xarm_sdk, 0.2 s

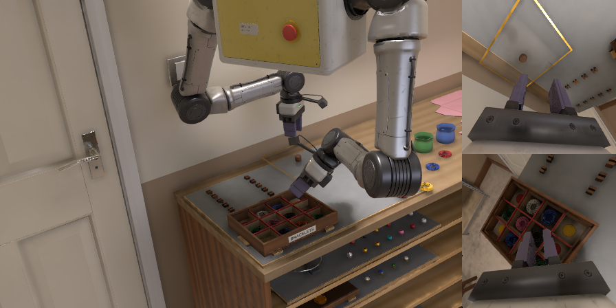R 79 61 101, -41 55 -72, 89 40 -20, 18. L 329 234 150, 0 0 -100, -98 -21 0, 40. Base. Camera -1022 -697 864, 67 60 -43, 63 -77 -11
right.set_servo_cartesian([79.1, 61.2, 100.8, -164.5, -41.3, 103.8])
right.set_gripper_position(158)
left.set_servo_cartesian([329.0, 234.5, 149.8, 179.8, 0.0, -77.7])
left.set_gripper_position(362)
base.move(0.0, 0.0, 0.0)

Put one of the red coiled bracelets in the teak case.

right.set_servo_cartesian([119.2, 18.4, 99.9, -167.5, -41.7, 106.3])
left.set_servo_cartesian([329.3, 234.4, 149.8, 179.8, 0.1, -77.7])
base.move(-0.1, 0.1, 0.0)
